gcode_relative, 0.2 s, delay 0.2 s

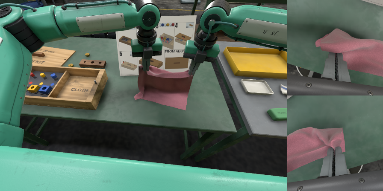R 547 -159 963, -1 1 -100, -18 -98 0, 3. L 550 38 965, 0 0 -100, 22 -98 0, 3. Base. Head 6 53. Camera 130 7 1320, 60 6 -80, 10 -100 0

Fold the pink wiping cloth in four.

T1 G91 G1 X-24.1 Y6.9 Z31.1 A0.0 B0.0 C0.0 S4.8
T2 G91 G1 X-23.9 Y7.9 Z30.8 A0.0 B-0.2 C3.0 S5.2
